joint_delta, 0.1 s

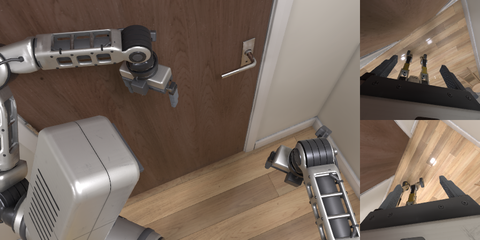R joints -21 107 28 114 108 -81 33, 380 -356 1107, 10 8 -99, -3 -100 -8, 97. L joints 136 12 -116 85 136 -83 60, 419 26 1207, 0 0 -100, 0 -100 0, 110. Torso joints 475. Camera 62 -281 1988, 36 25 -90, 39 -91 -9

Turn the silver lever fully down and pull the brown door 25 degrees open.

R527415489517456541513493 L512479521494516489523500
